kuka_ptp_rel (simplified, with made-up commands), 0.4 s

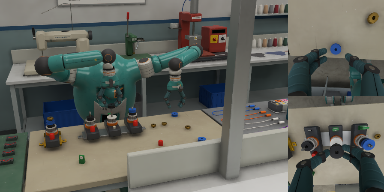R joints 133 55 -75 103 112 -96 -10, 453 -57 157, 0 0 -100, 1 100 0, 29, tips 0 -23 145, 12 23 146, -12 23 146. L joints 110 111 -73 138 -73 84 -38, 348 324 64, 1 0 -100, 0 -100 0, 46, tips 0 32 145, 12 -31 147, -12 -31 147. Torso joints 368. Base. Camera 1867 -319 688, -90 28 -33, 30 96 -1

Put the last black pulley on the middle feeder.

R: PTP_REL {A1 -0.09, A2 -0.02, A3 -0.03, A4 0.09, A5 -0.09, A6 0.09, A7 0.05}
R: GRIP(14.2)
L: PTP_REL {A1 -0.76, A2 -0.05, A3 -0.45, A4 0.31, A5 -0.88, A6 -0.90, A7 0.12}
L: GRIP(45.5)
